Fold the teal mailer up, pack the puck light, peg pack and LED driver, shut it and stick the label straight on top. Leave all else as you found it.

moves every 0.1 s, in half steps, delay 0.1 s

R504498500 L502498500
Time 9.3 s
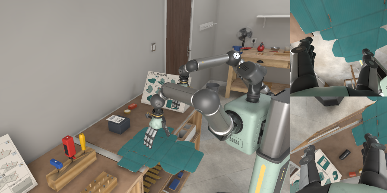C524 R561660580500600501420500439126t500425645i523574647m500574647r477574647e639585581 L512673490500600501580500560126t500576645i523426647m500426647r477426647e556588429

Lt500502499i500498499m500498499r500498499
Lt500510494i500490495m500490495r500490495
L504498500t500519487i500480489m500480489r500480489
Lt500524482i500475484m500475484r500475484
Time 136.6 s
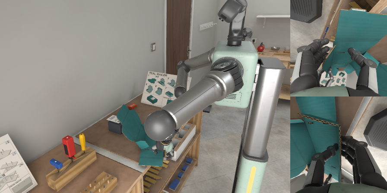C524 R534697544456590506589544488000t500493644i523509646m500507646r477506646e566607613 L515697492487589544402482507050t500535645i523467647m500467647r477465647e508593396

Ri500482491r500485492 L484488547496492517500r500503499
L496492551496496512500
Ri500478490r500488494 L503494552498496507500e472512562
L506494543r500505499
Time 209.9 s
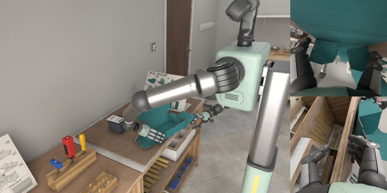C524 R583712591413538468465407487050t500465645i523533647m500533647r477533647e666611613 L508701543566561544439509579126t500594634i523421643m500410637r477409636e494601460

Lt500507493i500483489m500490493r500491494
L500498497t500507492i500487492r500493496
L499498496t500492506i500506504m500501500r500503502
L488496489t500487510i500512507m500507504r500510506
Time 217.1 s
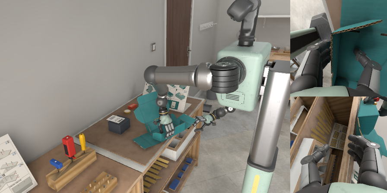C524 R587716590411536471466407489049t500465645i523533647m500533647r477533647e665617609 L530701541514597482441523577045t500550644i523488646m500488646r477488646e507583498

R483444504506494491500
R478444503508494487500
R474444498508494484500i500502500 L499518498
R470446496508492484500i500503500
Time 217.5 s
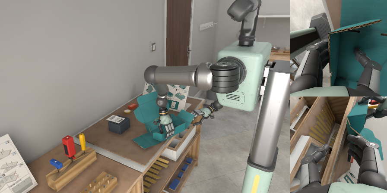C524 R583704591415544470460410483049t500465645i523531646m500533647r477533647e669602616 L530701541514597482440523577046t500550644i523486646m500486647r477486646e507583498

R468450493508490487500i500504500
R464452491509490489500 L500518497i500494501m500494501r500494501
R463456489508490490500 Li500491501m500491501r500490501
R458458486506488491500i500503500 Li500488501m500488501r500488501
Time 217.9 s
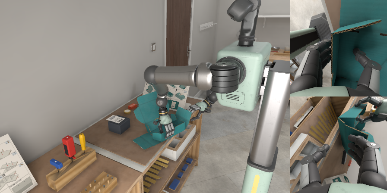C524 R576693589422553468453416474050t500465645i523533646m500533647r477533647e673591618 L529701542514597482440522577045t500548644i523485646m500485647r477485646e507583498

R458464483504488492500 Lm500491500r500491501
R457468477505490497500e476488512 Li500498500m500497499r500501500
R454474473504492499500e469496512 Li500505500m500505500r500506500
R453482472503492500500i500502501 Li500509499m500508500r500508499
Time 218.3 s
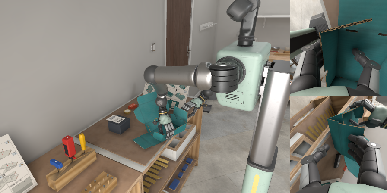C524 R567686585427558464452419467050t500465645i523533646m500533647r477533647e670587620 L529701542514598482440522577053t500546644i523475647m500475647r477476648e507583498

R456488470503494500500 Li500513499m500511500r500513498
R472492481 Li500513498m500512499r500513498
R491498491500498500500 Li500514497m500513497r500510498
Li500513496m500513496
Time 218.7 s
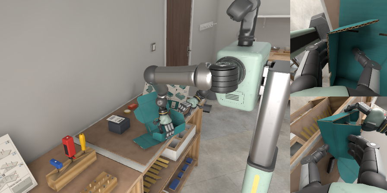C524 R560684580428558462454419464050t500465645i523533647m500533647r477533647e664588622 L529701542514597482441522577045t500548644i523485647m500484647r477485647e507583498

Li500510496m500510496
Li500507496m500506496
R497500500
hold
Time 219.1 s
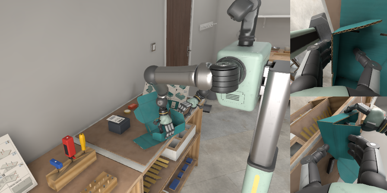C524 R560684580428558462454419464050t500465645i523533647m500533647r477533647e664588622 L529701541514598482440522577044t500549644i523487646m500487646r477487647e507583498

R494502495502500499500i500502500
R484508487504500495500
R476512480504500492500
R475514478506500491500
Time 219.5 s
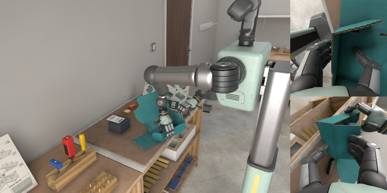C524 R558685579429560462452420463050t500465645i523534647m500533647r477533647e663589622 L529701541513598483440522577044t500549644i523487646m500487646r477487647e507583498

R478516479511500488500
R478518479517500478500
R481514484517500478500
R490506492511500488500i500500501
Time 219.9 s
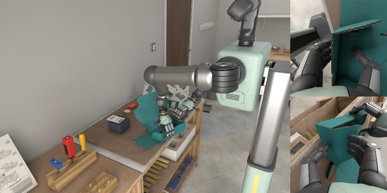C524 R554688575437571468444430456050t500465645i523534646m500533647r477533647e655591623 L529701541513598483440522577044t500549644i523487646m500487646r477487647e507583498

hold
hold
R495508496508502490500
R494512495515500482500i500499500
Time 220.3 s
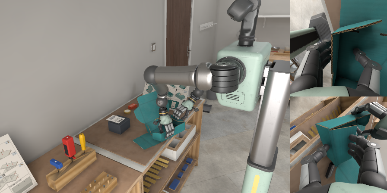C524 R554689574440574470441434454050t500465645i523535647m500533647r477533647e652591624 L529701541513598483440522577044t500549644i523487646m500487646r477487647e507583498

R491512494517500478500
R491512494517500478500i500498500e442494504
R495514496512500486500e458496503
Ri500498502
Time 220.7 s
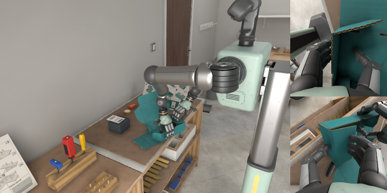C524 R553689574450583477434446448050t500465645i523534645m500533647r477533647e643589625 L529701541513598483440522577044t500549644i523487646m500487645r477487647e507583498

hold
Ri500498503
hold
R497514500503500493500i500497503
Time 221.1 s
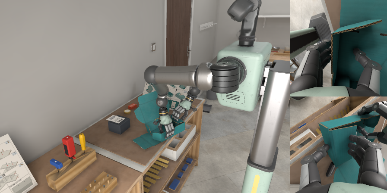C524 R553689574450583477434446448050t500465645i523534645m500533647r477533647e642589625 L529701541513598483440522577044t500549644i523487646m500487645r477487647e507583498

R496514501499498491500i500497503
R494514502498496490500i500497503 L502514496
R494512502499496491500i500497503 L502510496
R494512502503498493500 L504500492e512496516
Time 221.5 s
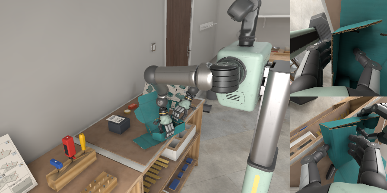C524 R552689574454584471434446448050t500465645i523534647m500533647r477533647e641588625 L529701541513598483440522577044t500549644i523487646m500487645r477487646e507583498

Ri500497502 L506488488e505488511
L510474486i500491503m500491503
Ri500495501 L510460483i500489504m500491504
Ri500494500 L508448484i500492503m500493503
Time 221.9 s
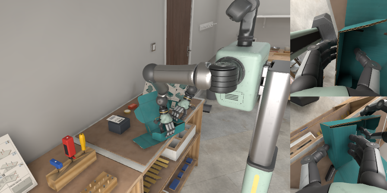C524 R552690575456585470433447447050t500465645i523535648m500533647r477533647e640588625 L531698539515597480441525577047t500552645i523488645m500487645r477490646e506581498

L504440485
Ri500494499 L502436489
R502508499503502498500i500494499 L500442490i500501499
L501464494
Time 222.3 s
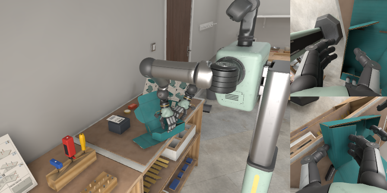C524 R552690574456585471433447448050t500465645i523534648m500533647r477533647e640588625 L532685537516597480441525577051t500552645i523483647m500483647r477491645e503572494

Ri500494499
Ri500493499 L499498498
hold
hold
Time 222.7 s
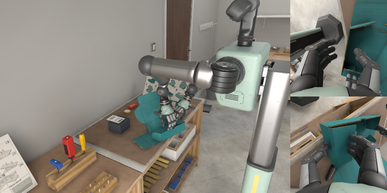C524 R552690574456585471433447448050t500465645i523534647m500533647r477533647e640588625 L532681537516597479441526577051t500552645i523484646m500483647r477491645e502569493

hold
Ri500492499 L500502497
hold
hold
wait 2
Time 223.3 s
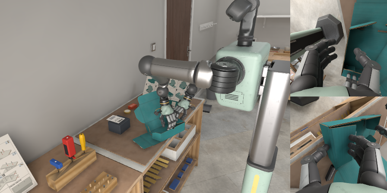C524 R552690574456585471433447448050t500465645i523534647m500533647r477533647e640588625 L532682537516597479441526577051t500552645i523484646m500483647r477491645e502569493

Ri500491499 Lt500485500i500483501m500485500r500479502
Lt500488500r500471501
Rt500500499 Lt500494500i500478500m500479500
Lt500503499i500482499m500485500r500485500
Lt500509500i500484500m500484500r500484500
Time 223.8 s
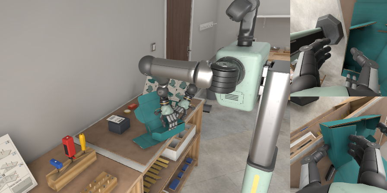C524 R552690574456585471433447448050t500465645i523534647m500533647r477533647e640588625 L532682537516597479441526577055t500542645i523468647m500469647r477467647e502569493

R503508500i500490499 Lt500511500i500485500m500484499r500484500
Lt500512500i500487500m500484499r500483499
Lt500511499i500487499m500485499r500486499
Lt500512500i500488500m500488500r500488500
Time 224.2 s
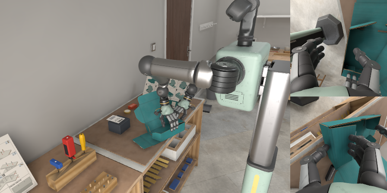C524 R552690574456585471433447448050t500465644i523534647m500533647r477533647e640588625 L532682537516597479441526577084t500552645i523449647m500450647r477450647e502569493

Lt500511500i500488500m500488500r500488500
Lt500512500i500490500m500490500
Ri500489499 Lt500511501i500489500m500488500r500490500
L495498496502500499500t500513499i500489498m500489498r500491499
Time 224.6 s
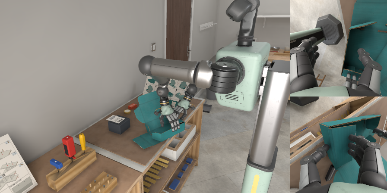C524 R552690574456585471433447448050t500465644i523534647m500533647r477533647e640588625 L532682537516597479441526577112t500564645i523435647m500435647r477435647e502569493

Rt500500501 L470494492515496487500t500513497i500488496m500488496r500488497
L444490486528494473500t500514494i500489494m500489494r500487494
Ri500488499 L431490482533492467500t500513493i500488493m500488493r500487493
L432494487535492466500t500514491i500489493m500489493r500487491
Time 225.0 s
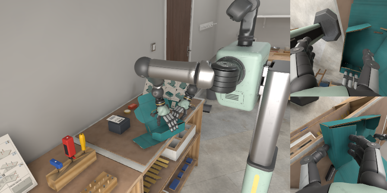C524 R552690574455585471433447448050t500465645i523534647m500533647r477533647e640588625 L526681536526596490442524578126t500579643i523421644m500422644r477423644e495569481

L437506493537492466500t500514490i500487492m500487492r500487492
L442520501537492466500t500515488i500487491m500487491r500486491
L445530505537492466500t500513488i500488492m500486491r500486491
Rt500502499 L450538509536492467500i500491494m500491494
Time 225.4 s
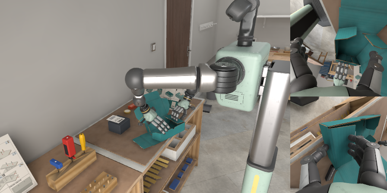C524 R551690574456585471433447448051t500464645i523533647m500533647r477533647e640588625 L512682535549586517443517580126t500593633i523407635m500407635r477407635e488576460

L462540512527492476500i500494496
L476540514520494483500
L491540519514496488500
L497540520510498490500
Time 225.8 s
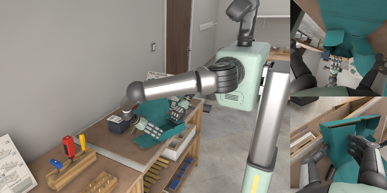C524 R551690574456585471433447448050t500465645i523533647m500533647r477533647e640588625 L503690538563569536442511581126t500602625i523398629m500398629r477398629e490590457

L498538521509498491500
Ri500489498 L497536517510498493500
L499522508
L501506502502498499500
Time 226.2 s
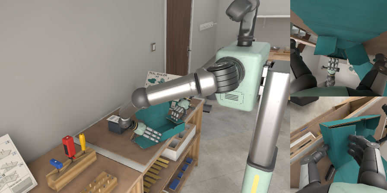C524 R551690574456585471433447448050t500465645i523533647m500533647r477533647e640588625 L502698542567562541442509581126t500602625i523398629m500398629r477398628e494600464

hold
hold
hold
hold
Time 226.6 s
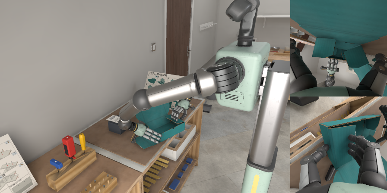C524 R551690574456585471433447448050t500465645i523533646m500533647r477533647e640588625 L502699543567561542441509580126t500602625i523398629m500398629r477398628e495601464

Rt500502501
L501498502
hold
L502498499
Rt500501500i500488499
hold
L505500504
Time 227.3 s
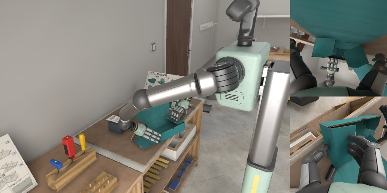C524 R551690574456585471433447448050t500466645i523534646m500533647r477533647e640588625 L502699543567561542441509580126t500602625i523398629m500398629r477398628e495601464

Rt500501499 L513502508
L518502512
L519502513
L518502512
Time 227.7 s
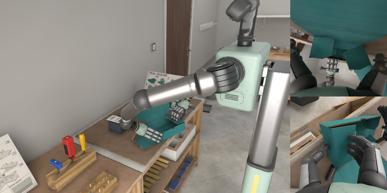C524 R551690574456585471433447448050t500465645i523533647m500533647r477533647e640588625 L505700545567561542441509580126t500602625i523398629m500398629r477398628e495602465

L516502508
L515500507
L515500507
L511500505
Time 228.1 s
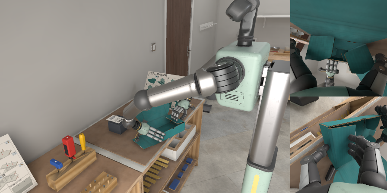C524 R551690574456585471433447448050t500465645i523533647m500533647r477533647e640588625 L508700548567561542441509580126t500602625i523398629m500398629r477398628e496602466

L507498503
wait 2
Rt500501500i500487498
Lt500489511i500511509m500511509r500510509
Li500514511r500510508
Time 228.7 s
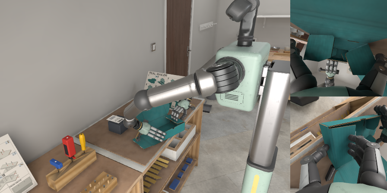C524 R551690574456585471433447448050t500465645i523533647m500533647r477533647e640588625 L509700548567561542441509580126t500602625i523398629m500398629r477398628e496603466

Li500514510m500511509
Lt500484513i500514509m500506505r500505504
Lt500481513m500506504r500506505
Lm500508505r500509507
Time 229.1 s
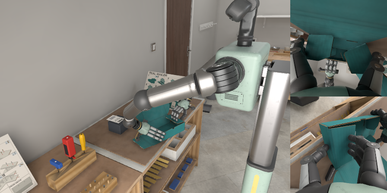C524 R551690574456585471433447448050t500465645i523533646m500533647r477533647e640588625 L508700548566561543440509580126t500596632i523412640m500407637r477405635e496602466

Ri500491499 Lt499487508m499508505r500512508
Ri500495500 Lt499492504m499508504r500508504
Ri500498500 Lt498497502m498508504r500501501
Ri500499500 Lt498498501m499507504r500498498
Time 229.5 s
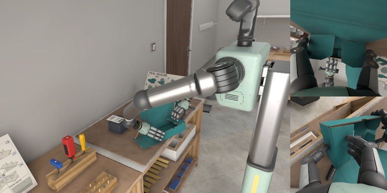C524 R552690574456586472432448448050t500465645i523525646m500533647r477533647e639588625 L508700548567561543440509580126t500584641i523418643m500413640r477409638e496602465

Ri500501500
Ri500502500 Lr500495496
Rt500502500i500504500 Lr500494495
Ri500505500
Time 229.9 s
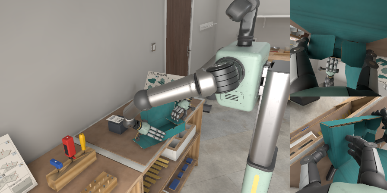C524 R552691575456586472432449447050t500465645i523526646m500533647r477533647e639588625 L508700548567561542441510580126t500584641i523418643m500413641r477406636e496602466

Ri500505501 Lr500494495
Ri500504501 Lr500494495
Ri500504501
hold
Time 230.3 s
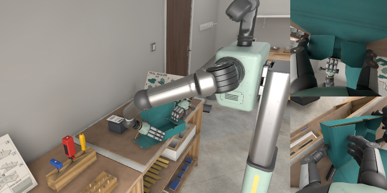C524 R552691575456586472432449447050t500466645i523531646m500533647r477533647e639588625 L508700548567561542441509580126t500583641i523419643m500413641r477400631e496602466

L504500499
hold
L502500499
Rt500501501
L502498499
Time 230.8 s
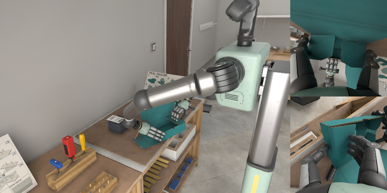C524 R552691575456586472432449447049t500466645i523534647m500533647r477533647e639588625 L508700548567561542441509580126t500584641i523419643m500413641r477398630e496602466

hold
Rt500501500
hold
Ri500499500 Li500503501m500504501r500501501
Lt500496502m500504502r500508507
Lt500494503m500505502
Lt500492504m500508504
Lt500492503i500502501m500511505r500504503
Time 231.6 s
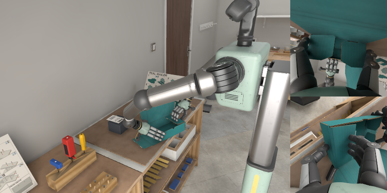C524 R552691575456586472432449447050t500466645i523534647m500533647r477533647e639588625 L508700548567561542441509580126t500583641i523421644m500414641r477403634e496602466

Rt500500499 Lt500492503i500502502m500512506r500502501
Ri500498500 L502500499i500501501m500513506r500501500
hold
Lt500504499m500500501
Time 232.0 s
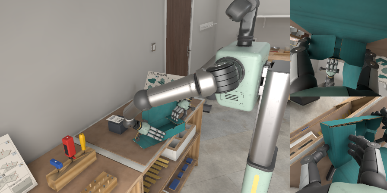C524 R552691575456586472432448447050t500465645i523534647m500533647r477533647e639588625 L508700548567561542441509580126t500578643i523421645m500416642r477407637e496602466

Lt500505498i500501499m500501501
Rt500501500i500498500 Lt500505498
Lt500504498m500505503
Lt500502499m500507503
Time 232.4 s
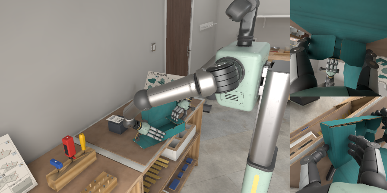C524 R552691575456586472432448447050t500465645i523534647m500533647r477533647e639588625 L508700548567561542441509580126t500583641i523422644m500414641r477406636e496602466

Lt500500501i500500501m500509504
Lt500496502m500510504
R500500497503500498500 Lt500494503m500510504
R501506492516504484500t500502500i500497500
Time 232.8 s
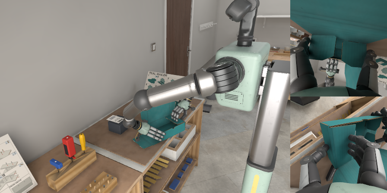C524 R552691575456586472432448448050t500465645i523534647m500533647r477533647e639588625 L508700548567561542441509580126t500585641i523421644m500417642r477406636e496602466

R502512489531506471500 Lm500508504
R501514487537506466500t500501500 Lm500506504
R504518485537504466500t500499500e358496465
R511520488530502469500t500499500
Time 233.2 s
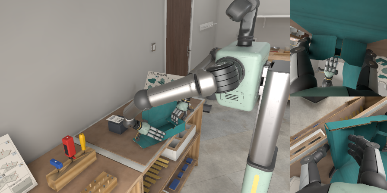C524 R552693574471595490423471443049t500466645i523533647m500533647r477533647e623588623 L508700548567561542441509580126t500582642i523422645m500417642r477406636e496602466

R516522491523500474500
R520522498518500480500
R521520502512500486500
R514512502
